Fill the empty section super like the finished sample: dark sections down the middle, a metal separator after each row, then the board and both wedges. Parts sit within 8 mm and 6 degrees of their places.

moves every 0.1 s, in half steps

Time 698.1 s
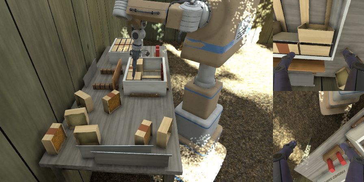C536 R592624597500600500421500438111t500436646i500564646e639533609 L487641502483599501500501400121t500569646i500432646e484540464

L443498404497538490500e460502385
L443496404495538491500e469512385
L443498404495538491500e481514390
L441498405496538493500e492506397
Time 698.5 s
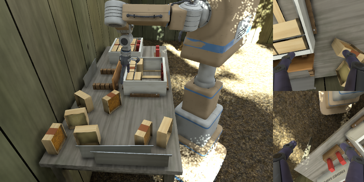C536 R591624597500600500421500438111t500436646i500564646e639533609 L474642482491600502472500404121t500569646i500432646e477541439

L442498406496538493500e500516404
L442496406495538491500e505510413
L442500406495538491500e508508432
L444506410496536493500e510512447
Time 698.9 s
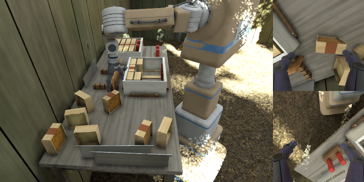C536 R591624597500600500421500438111t500436646i500564646e639533609 L463641464497600502450500414121t500569646i500432646e479543419

L462528434497526495500e505520477
L478544460496516497500
L491530484497508499500
hold
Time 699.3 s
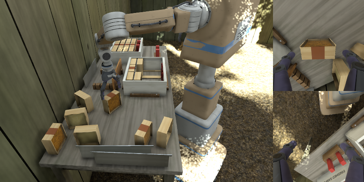C536 R591624596500600500421500438111t500436646i500564646e639534609 L457649454501600500438500421121t500569646i500432646e479547416

L504498500
hold
hold
hold
L503496501
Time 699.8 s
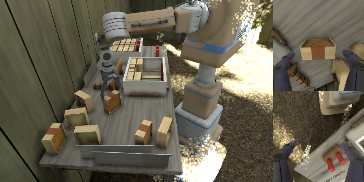C536 R591624597500600500421500438111t500436646i500564646e639534609 L457649454500600500438500421121t500569646i500432646e479547416

L504496503
hold
hold
hold
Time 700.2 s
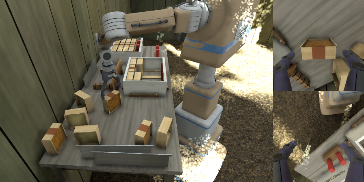C536 R591624597500600500421500438111t500436646i500564646e639534609 L457649455500600500438500421121t500569646i500432646e479547416

L504518498
L504540498
L504544498
L504532498501500502500
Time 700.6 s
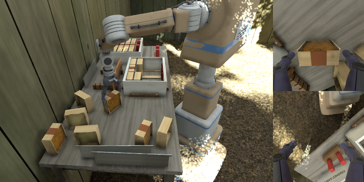C536 R591624597500600500421500438111t500436646i500564646e639534609 L457657454500600500438500421121t500569646i500432646e479551418

L504518498
hold
hold
Lt500493500i500506500
Lt500487500i500512500
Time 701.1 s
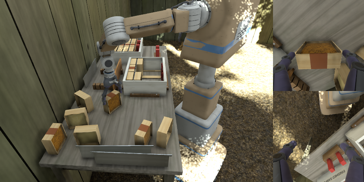C536 R591624597500600500421500438111t500436646i500564646e639534609 L457658454500600500438500421119t500568646i500433647e479552418

Li500512500
Lt500492500i500510500
Lt500502501i500505501
Lt500497502i500514502
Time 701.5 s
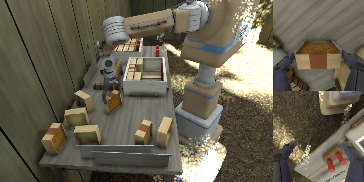C536 R591624597500600500421500438111t500436646i500564646e639534609 L457658454500600500438500421104t500560646i500439646e479552418

Lt500490502i500522502
Lt500487502i500520502
L502494499t500483501i500522501
L502470499t500483501
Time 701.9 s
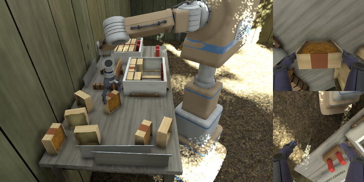C536 R591624597500600500421500438111t500436646i500564646e639534609 L457657454500600500438500421103t500561647i500442647e479552418

L502442499
L504418498t500485501i500523500
L503398501
L503390501
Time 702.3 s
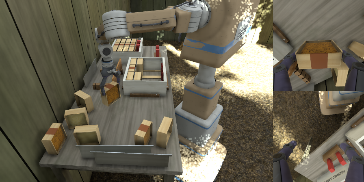C536 R591624596500600500421500438111t500436646i500564646e639534609 L457639454499600501438500421103t500561646i500442647e480545413

L505390504e506452490
L517406523499496498500e500456513
L532426546499490498500e496458530
L546456568499486498500e490464558
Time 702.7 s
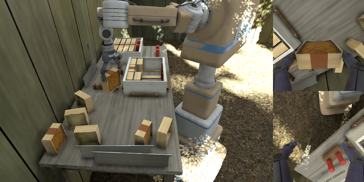C536 R591624596500600500421500438111t500436646i500564646e639533609 L461621461499600501442500418103t500561646i500442647e481535413

L554482582497482499500e487476573
L558494589499480498500e489486584
L560496593502480499500e493488588
L561498590502482499500e501482593
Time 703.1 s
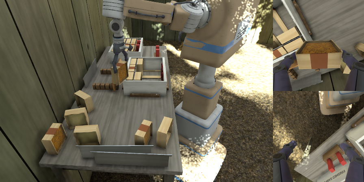C536 R591624597500600500421500438111t500436646i500564646e639533609 L473621481499600500455500411103t500561646i500442647e479531429

L560498588502482499500
L558496589500480500500
L557496587500480500500
L558496589502480499500
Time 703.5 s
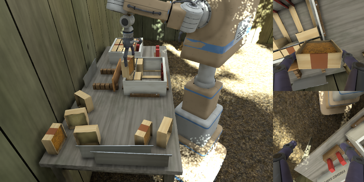C536 R592624597500600500421500438111t500436646i500564646e639533609 L485621500499600499468499405103t500561646i500442647e481530449

L558498589502482499500
L557498587502482499500e535504590
L557496587503480501500e544500590
L556496586503480501500e555492588
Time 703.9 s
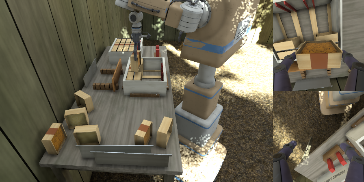C536 R592624597500600500421500438111t500436646i500564646e639533609 L496621518500600499480499402103t500561646i500442647e488530469

L555498584502482499500e559498584
L544498567502486499500
L531496545503490501500
L516496521
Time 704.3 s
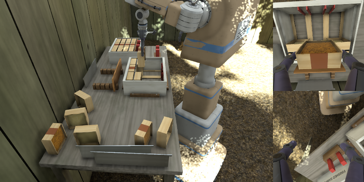C536 R592624597500600500421500438111t500436646i500564646e639534609 L506620534500600500492500400103t500561646i500442647e499531483

hold
hold
hold
L500498496500500500500
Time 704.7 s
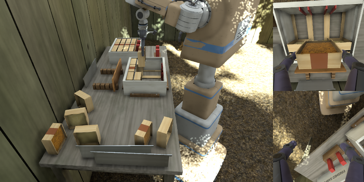C536 R592624597500600500421500438111t500436646i500564646e639534609 L506620534500600500492500400103t500561646i500442647e499531483

hold
L500504496
L500518496
L500526496499498503500
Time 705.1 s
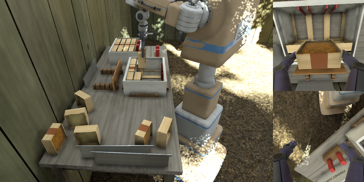C536 R592624597500600500421500438111t500436646i500564646e639534609 L506623534500600500492500400103t500561646i500442647e499532484

L498524496
L501522497
L501526497
L500536496
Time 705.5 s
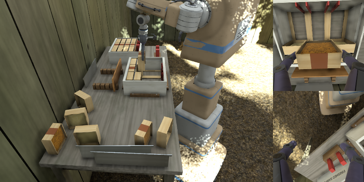C536 R592624597500600500421500438111t500436646i500564646e639534609 L506629534498600500493499400103t500561646i500442647e500536485

L500546496
L502556495
L503566496
L500568496
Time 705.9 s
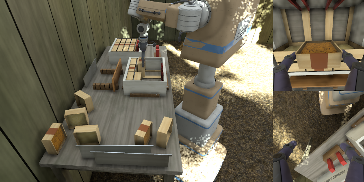C536 R592624597500600500421500438111t500436646i500564646e639534609 L506643534499600499493499400103t500561646i500442647e500545487

L500570496e516548516
L500564496501500502500
L503550496
L503530496
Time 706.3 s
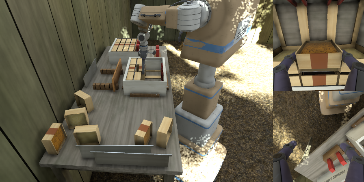C536 R592624597500600500421500438111t500436646i500564646e639533609 L506656534498600499492499400103t500561646i500442647e504554489

hold
L500498496
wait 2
Lt500492501i500511501
Lt500501500i500500501
Lt500502500i500498500
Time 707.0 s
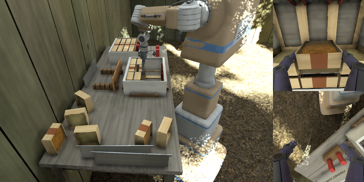C536 R592624597500600500421500438111t500436646i500564646e639533609 L506657534498600500492500400104t500562646i500441647e504555489

Lt500504500i500496500
Lt500505500i500495500
Lt500503500i500495500
Lt500501500i500497500
Lt500499500
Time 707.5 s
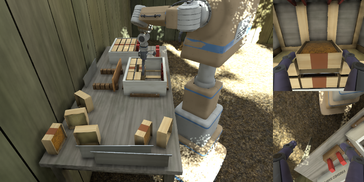C536 R592624597500600500421500438111t500436646i500564646e639533609 L506657534498600500492500400116t500567646i500435647e504555489

L501488497
L501472497t500499500
L500454496
L500440496
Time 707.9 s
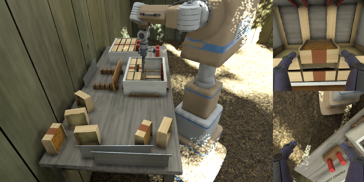C536 R592624597500600500421500438111t500436646i500564646e639533609 L506652534498600500493500400115t500566646i500435647e502552488

L500440496
L502452495
L503470496
L501486497
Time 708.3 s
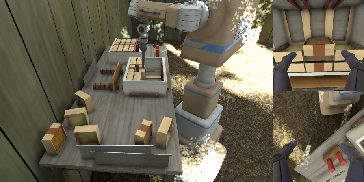C536 R592624597500600500421500438111t500436646i500564646e639533609 L506642534498600500492500400115t500566646i500435647e500545487

hold
hold
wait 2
L502496495
L501498493
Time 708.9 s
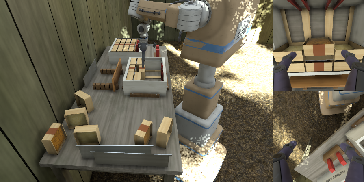C536 R592624597500600500421500438111t500436646i500564646e639533609 L506641534498600500492499400115t500566646i500435647e500545487

L498498492
L499498494
hold
hold
B499501503
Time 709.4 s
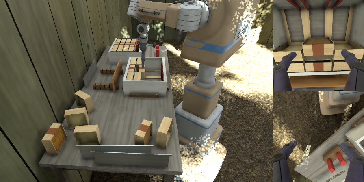C536 R592624597500600500421500438111t500436646i500564646e639533609 L506642533498600500492500400115t500566646i500435647e500545486

B493506512
B484513528
L499496489500500500500 B474519544
B467524556
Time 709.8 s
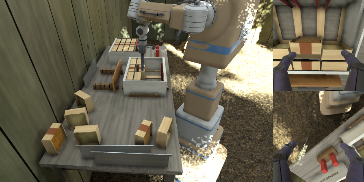C536 R584624589500600500426500432111t500436646i500564646e630533603 L503642519498600499500499400115t500566646i500435647e501545470

B462528565
L504498498 B459530570
B461528567
L504498503 B463527563
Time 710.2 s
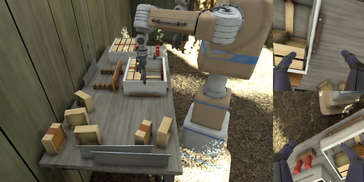C536 R569624562500600500441500419111t500436646i500564646e611533587 L503642477498600499520499402115t500566646i500435647e510545432

B468523554
B476518541
B486511526
B495504510
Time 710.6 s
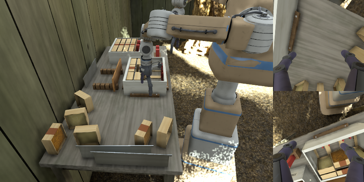C536 R562624544500600500452500412111t500436646i500564646e600533574 L507641452498600499532500405115t500566646i500435647e520545408

hold
hold
hold
hold
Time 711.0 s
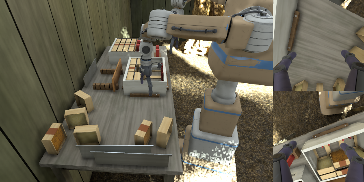C536 R561624545500600500452500412111t500436646i500564646e600533574 L507642453499600498532499405115t500566646i500435647e521545407

hold
hold
hold
hold
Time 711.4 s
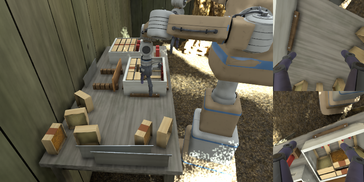C536 R561624545500600500452500412111t500436646i500564646e600533574 L507642452498600498532499405115t500566646i500435647e521545407

hold
L498496476500502500500t500492500i500508500
L492496452500506500500t500488500i500512500
L487498430502508499500t500489500i500512500
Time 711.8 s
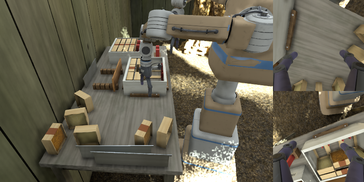C536 R561624545500600500452500412111t500436646i500564646e600533574 L506641448498600498530499405102t500559646i500441647e519544403

L484498416502510499500t500493500i500512500
L482498409500510500500t500496500i500512500
L483498407500510500500t500496500i500512500
L482498409499512498500t500494500i500512500e492488427
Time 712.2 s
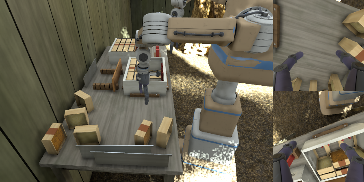C536 R561624544500600500452500412111t500436646i500564646e600533574 L502642430498600499523500403080t500552646i500455647e515543385

L481498408499512498500t500492500i500512500e497484428
L482496409500510500500t500491500i500512500e502486433
L482496409500510500500t500492500i500512500
L482498409500510500500t500492500i500512500
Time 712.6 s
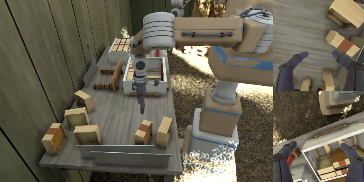C536 R561624544500600500452500412111t500436646i500564646e600533574 L498641410499600500515500401057t500542646i500468647e515539369

L483500407499512498500t500489500i500512500e513512427
L481498408499512498500t500488500i500511500
L482498409500510500500t500488500i500505500
L482496409500510500500t500488500i500504500e521506438
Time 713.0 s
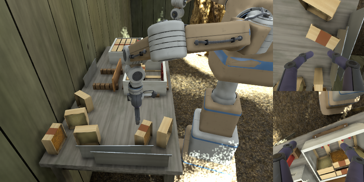C536 R561624544500600500452500412111t500436646i500564646e600534574 L494642393500600500508500400034t500530646i500480647e519541353

L483496411500510500500t500499499i500503499e523510442
L482498409500510500500t500496498i500510497
L483500411498512501500t500498499i500502499e522514461
L483502414498512501500t500492499i500507498
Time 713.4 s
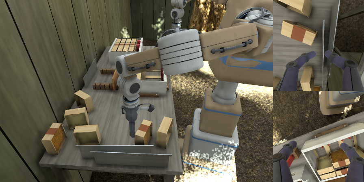C536 R561624544500600500452500412111t500436646i500564646e600534574 L490642371500600500499500400020t500523645i500487645e525543341

L485512422500510500500t500489498i500511496
L489528447500506500500t500499501i500496501
L497538470t500501501i500497501
L501524493498502501500t500503502i500490503
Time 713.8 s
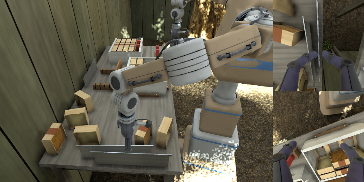C536 R561624544500600500452500412111t500436646i500564646e600534574 L487646359501600501494501400010t500516645i500490644e527546337

L503506501
hold
hold
hold
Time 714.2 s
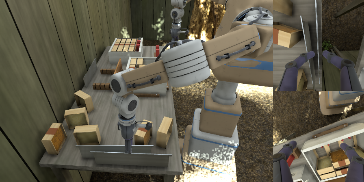C536 R561624544500600500452500412111t500436646i500564646e600534574 L487649359500600500493500400019t500518646i500483646e527547338

hold
L502496504
hold
L502496504
hold
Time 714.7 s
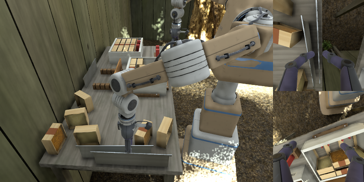C536 R561624544500600500452500412111t500436646i500564646e600534574 L487649359500600500493500400019t500518646i500483646e526547338

hold
hold
L500514496
L498532492
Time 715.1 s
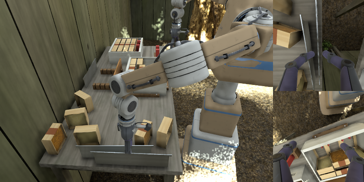C536 R561624544500600500452500412111t500436646i500564646e600533574 L487650359500600500493500400019t500518646i500483646e526548338

L499542494
L502546499
L503540501
L503532501t500497500i500503500
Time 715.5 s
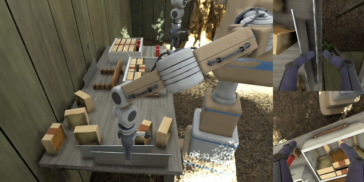C536 R561624544500600500452500412111t500436646i500564646e600534574 L486661358501600500493500400019t500518646i500483646e525554342

L503516505t500496499i500505499
L502502508t500497500i500503500
L502496508t500495499i500507498
Lt500501501i500499501
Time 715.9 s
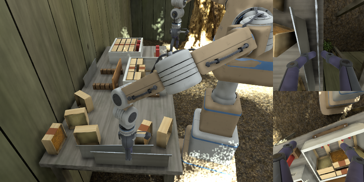C536 R561624544500600500452500412111t500436646i500564646e600533574 L486662359500600500493500400009t500513645i500488645e524555343

Lt500495498i500508497
Lt500497501i500502502
hold
Lt500498501i500501502
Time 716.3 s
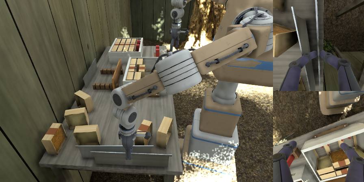C536 R561624544500600500452500412111t500436646i500564646e600534574 L486662359500600500493500400004t500510646i500490647e524555343

Lt500496500i500504500
L503492501t500495500i500506500
L503474501t500499500i500502499
L502452499t500494497i500511495
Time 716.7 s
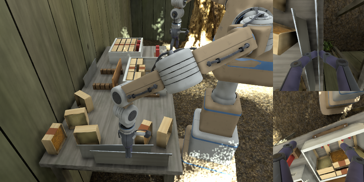C536 R561624544500600500452500412111t500436646i500564646e600534574 L486659360500600500493500400000t500509647i500492648e524554342

L504428498t500489493i500519489
L504414500t500484491i500523486
L503404501t500485492i500522487
L503404501t500485492i500522488
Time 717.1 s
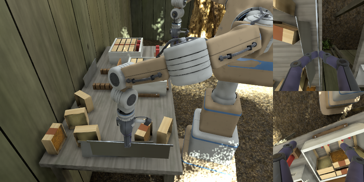C536 R561624544500600500452500412111t500436646i500564646e600534574 L486644359500600500493500400000t500507645i500494646e527545336

L503406501
L503412501
L504428500
L503450501
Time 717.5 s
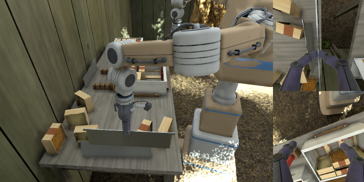C536 R561624544500600500452500412111t500436646i500564646e600534574 L486625359500600500493500400000t500507645i500494646e530538334

L503472501
hold
L503496501
hold
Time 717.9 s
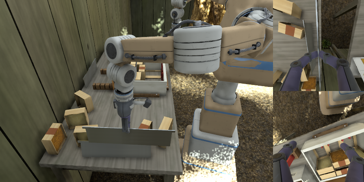C536 R561624544500600500452500412111t500436646i500564646e600534574 L486623359500600500493500400000t500507645i500494646e530537334

hold
B502499493
B505496482
B508492469
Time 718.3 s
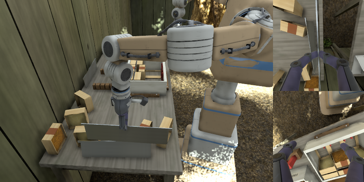C536 R564624547500600500449500414111t500436646i500564646e603534575 L482623365500600500490500401000t500507645i500494646e527537337

B511489457
B513487447
B515485438
B517483430
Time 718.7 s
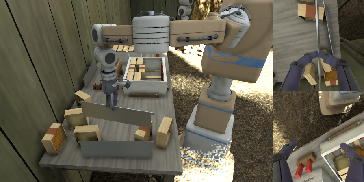C536 R576624560500600500437500422111t500436646i500564646e620534583 L470623391500600500476500403000t500507645i500494646e509537359

B519482425
B519482425
B519481423
B518481425
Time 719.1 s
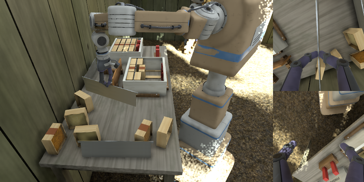C536 R602624578500600500420500440111t500436646i500564646e647534589 L457623442500600500452500412000t500507645i500494646e488537395

B517482430
B515485438
B514487446
B511490457
